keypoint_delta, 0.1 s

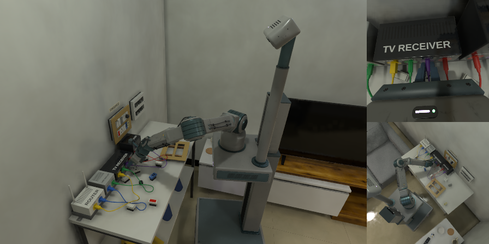R -313 903 1037, -61 78 16, 26 1 97, 11. Camera 961, 1 51 86, 100 -1 0

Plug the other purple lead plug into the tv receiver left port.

R502500500502500511496500490
